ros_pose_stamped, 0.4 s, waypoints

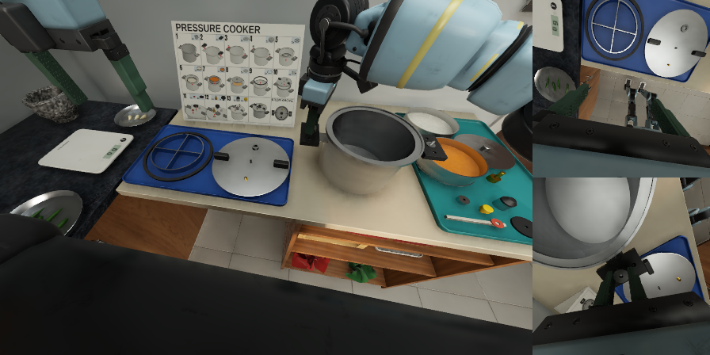R 571 -34 136, 1 0 -100, -95 30 -1, 23. L 399 304 270, 0 0 -100, 0 -100 0, 110. Base. Camera 179 13 421, 59 11 -80, 18 -98 0
right_pose: {position: {x: 0.5705, y: -0.0343, z: 0.1357}, orientation: {x: -0.592, y: 0.806, z: -0.001, w: 0.004}}
right_gripper: {position: 0.0231}
left_pose: {position: {x: 0.3987, y: 0.3039, z: 0.2704}, orientation: {x: 1.000, y: 0.000, z: 0.000, w: 0.000}}
left_gripper: {position: 0.1100}
base: {forward: 0.0000, left: 0.0000, turn_left: 0.000}

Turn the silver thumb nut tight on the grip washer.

right_pose: {position: {x: 0.5695, y: -0.0345, z: 0.1348}, orientation: {x: -0.596, y: 0.803, z: -0.001, w: 0.004}}
right_gripper: {position: 0.0358}
left_pose: {position: {x: 0.3983, y: 0.3038, z: 0.2703}, orientation: {x: 1.000, y: 0.000, z: 0.000, w: 0.000}}
base: {forward: 0.0000, left: -0.0001, turn_left: 0.000}
